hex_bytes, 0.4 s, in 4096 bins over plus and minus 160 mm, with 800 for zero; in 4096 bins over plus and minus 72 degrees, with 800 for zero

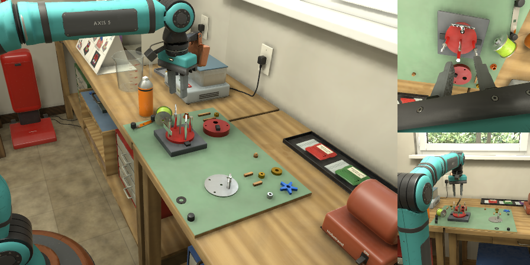R -36 434 944, 6 100 3, -77 2 64, 34. Camera 621, 3 52 85, 100 -6 0

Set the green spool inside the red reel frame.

89EAB49B388B60959EB0D
